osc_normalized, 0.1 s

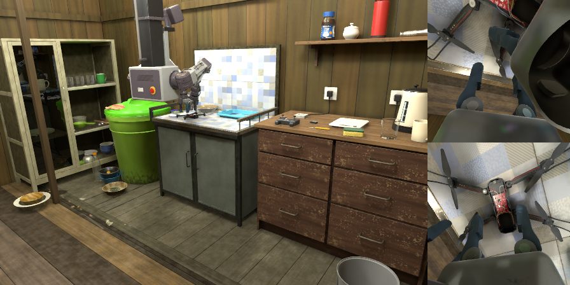R 413 51 766, 7 33 -94, 98 -19 0, 58. L 321 47 774, 0 0 -100, -3 -100 0, 52. Base. Camera -1394 -1493 1200, 77 57 -28, 59 -81 -3

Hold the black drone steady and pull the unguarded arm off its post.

[0.012, 0.023, -0.051, 0.000, 0.000, 0.014, -0.61, 0.010, -0.004, -0.055, 0.000, 0.000, 0.007, -0.44, 0.000, 0.000, 0.000]
